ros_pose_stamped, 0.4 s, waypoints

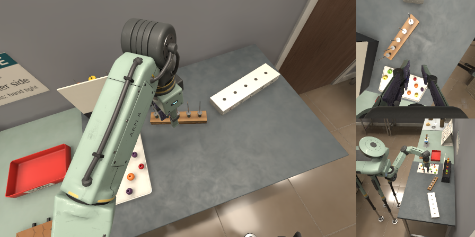R 631 105 1052, 0 1 -100, -95 -31 0, 28. Base. Camera 382 125 1486, 48 -8 -88, -34 -94 -10
pose: {position: {x: 0.6312, y: 0.1046, z: 1.0516}, orientation: {x: -0.811, y: 0.586, z: 0.003, w: 0.001}}
gripper: {position: 0.0284}
base: {forward: 0.0000, left: 0.0000, turn_left: 0.000}

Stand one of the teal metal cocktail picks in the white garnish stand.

pose: {position: {x: 0.6654, y: 0.0362, z: 1.0352}, orientation: {x: -0.656, y: 0.755, z: 0.001, w: -0.001}}
base: {forward: 0.0000, left: 0.0001, turn_left: 0.000}
